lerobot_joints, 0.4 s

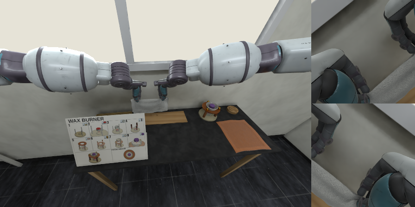R joints 123 44 -116 118 58 -58 76, 678 -100 271, 0 0 -100, 99 16 0, 3, tips 22 51 151, 30 74 154, 6 73 153. L joints 120 41 -112 117 57 -63 78, 676 65 273, 1 1 -100, -99 16 -1, 0, tips 23 -51 151, 30 -71 154, 6 -69 153. Torso joints 530. Base. Head -5 42. Camera 159 -8 693, 74 -6 -67, -9 -100 0
{"right_j1.pos": 123.2, "right_j2.pos": 44.5, "right_j3.pos": -115.8, "right_j4.pos": 117.6, "right_j5.pos": 57.8, "right_j6.pos": -58.3, "right_j7.pos": 76.5, "right_grip.pos": 2, "right_thumb_x.pos": 22.5, "right_thumb_y.pos": 50.6, "right_thumb_z.pos": 150.9, "right_index_x.pos": 29.7, "right_index_y.pos": 73.9, "right_index_z.pos": 153.8, "right_middle_x.pos": 5.9, "right_middle_y.pos": 73.5, "right_middle_z.pos": 152.9, "left_j1.pos": 120.1, "left_j2.pos": 41.2, "left_j3.pos": -111.5, "left_j4.pos": 117.2, "left_j5.pos": 56.7, "left_j6.pos": -62.5, "left_j7.pos": 78.3, "left_grip.pos": 0, "left_thumb_x.pos": 22.6, "left_thumb_y.pos": -50.6, "left_thumb_z.pos": 151.4, "left_index_x.pos": 30.1, "left_index_y.pos": -70.9, "left_index_z.pos": 153.9, "left_middle_x.pos": 6.0, "left_middle_y.pos": -69.4, "left_middle_z.pos": 152.6, "t1.pos": 530.4, "forward.pos": 0.0, "left.pos": 0.0, "turn_left.pos": 0.0, "pan.pos": -5.0, "tilt.pos": 42.0}

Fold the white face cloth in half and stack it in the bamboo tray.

{"right_j1.pos": 123.3, "right_j2.pos": 44.5, "right_j3.pos": -115.8, "right_j4.pos": 117.7, "right_j5.pos": 57.8, "right_j6.pos": -58.4, "right_j7.pos": 76.5, "right_grip.pos": 0, "right_thumb_x.pos": 23.7, "right_thumb_y.pos": 67.7, "right_thumb_z.pos": 143.9, "right_index_x.pos": 29.3, "right_index_y.pos": 60.2, "right_index_z.pos": 148.8, "right_middle_x.pos": 6.3, "right_middle_y.pos": 69.6, "right_middle_z.pos": 151.2, "left_j1.pos": 120.1, "left_j2.pos": 41.3, "left_j3.pos": -111.5, "left_j4.pos": 117.3, "left_j5.pos": 56.7, "left_j6.pos": -62.6, "left_j7.pos": 78.3, "left_grip.pos": 0, "left_thumb_x.pos": 24.3, "left_thumb_y.pos": -67.7, "left_thumb_z.pos": 144.8, "left_index_x.pos": 29.4, "left_index_y.pos": -56.9, "left_index_z.pos": 148.7, "left_middle_x.pos": 6.2, "left_middle_y.pos": -65.4, "left_middle_z.pos": 150.7, "t1.pos": 530.4, "forward.pos": 2.5, "left.pos": 65.7, "turn_left.pos": -0.1, "pan.pos": -5.0, "tilt.pos": 42.0}
